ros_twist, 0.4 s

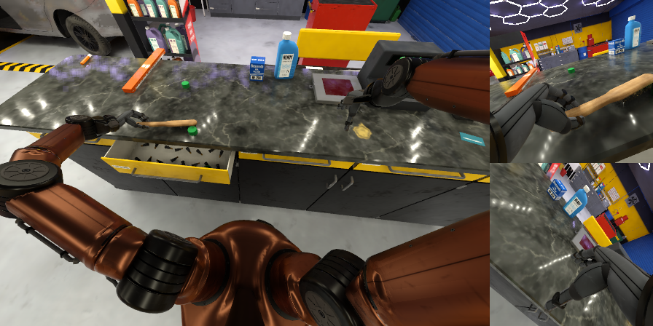R 493 -261 197, 0 0 -100, 100 0 0, 81, tips 13 -10 103, 18 89 104, 3 90 105, -11 90 102. L 534 506 41, 25 -59 -76, -97 -14 -21, 17, tips 13 -24 104, 18 -54 105, 4 -54 105, -10 -50 102. Camera 49 9 563, 53 6 -84, 12 -99 0

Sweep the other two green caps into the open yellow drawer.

right_twist: {linear: {x: 0.000, y: 0.000, z: 0.000}, angular: {x: 0.00, y: 0.00, z: 0.00}}
right_gripper: {position: 0.081}
right_thumb: {thumb_x: 0.000, thumb_y: 0.000, thumb_z: 0.000}
right_index: {index_x: 0.000, index_y: 0.000, index_z: 0.000}
right_middle: {middle_x: 0.000, middle_y: 0.000, middle_z: 0.000}
right_ring: {ring_x: 0.000, ring_y: 0.000, ring_z: 0.000}
left_twist: {linear: {x: -0.107, y: -0.005, z: -0.002}, angular: {x: 0.01, y: 0.02, z: 0.08}}
left_gripper: {position: 0.002}
left_thumb: {thumb_x: 0.000, thumb_y: 0.000, thumb_z: 0.002}
left_index: {index_x: 0.000, index_y: 0.000, index_z: 0.000}
left_middle: {middle_x: -0.001, middle_y: 0.000, middle_z: -0.001}
left_ring: {ring_x: 0.000, ring_y: 0.000, ring_z: 0.000}
